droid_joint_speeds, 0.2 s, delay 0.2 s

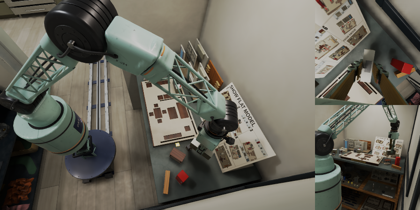R joints 28 47 83 0 49 28, 825 -430 146, 2 -1 -100, -83 -56 -1, 36. Torso joints 176. Base. Camera 540 -605 949, 14 52 -84, 96 -28 -1

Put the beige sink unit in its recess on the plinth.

[-0.20, -0.18, 0.46, 0.04, -0.29, -0.24, 0.84, 0.000, 0.000, 0.000, 0.00]
